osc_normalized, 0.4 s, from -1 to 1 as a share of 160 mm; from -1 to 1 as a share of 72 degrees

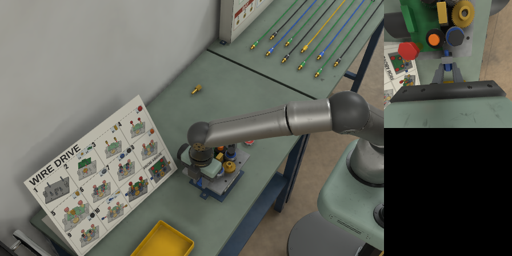R 441 402 116, 0 0 -100, -100 0 -1, 20. Base. Camera 43 991 1249, 37 -51 -78, -82 -58 -1

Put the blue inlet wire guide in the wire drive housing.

[0.002, 0.004, 0.000, 0.002, 0.003, -0.002, 0.37, 0.000, 0.000, 0.000]
